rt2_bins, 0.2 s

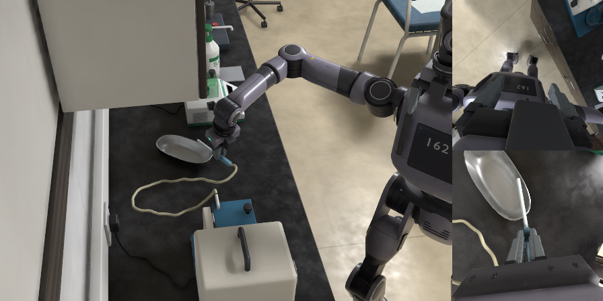R 314 -633 936, -11 -24 -96, -96 29 4, 13. L 276 -46 1331, 0 0 -100, 0 -100 0, 94. Camera 1410 218 2161, -60 -45 -66, -60 80 0

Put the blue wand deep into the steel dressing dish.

0 128 90 130 134 125 166 255 128 128 128 128 128 128 0
